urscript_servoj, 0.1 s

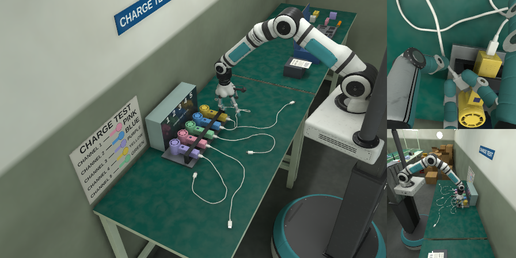R joints -7 54 84 -4 45 -45, 658 63 81, -3 -6 -100, 56 82 -7, 26, tips 0 -19 144, 97 -32 141, 15 17 146, -14 16 145, -93 -31 143. Torso joints 759. Base. Camera -248 1257 1218, 53 -54 -65, -75 -65 -7
servoj([-0.1257, 0.9340, 1.4641, -0.0739, 0.7843, -0.7900])
rq_move(213)
set_thumb([0.000, -0.019, 0.144])
set_index([0.097, -0.032, 0.141])
set_middle([0.015, 0.017, 0.146])
set_ring([-0.014, 0.016, 0.145])
set_little([-0.093, -0.031, 0.143])
set_torso([0.759])
set_base([0.000, 0.000, 0.0000])

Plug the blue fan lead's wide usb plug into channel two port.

servoj([-0.1262, 0.9429, 1.4585, -0.0740, 0.7807, -0.7896])
rq_move(218)
set_middle([0.012, 0.016, 0.144])
set_ring([-0.011, 0.016, 0.144])
set_base([0.000, 0.000, 0.0001])
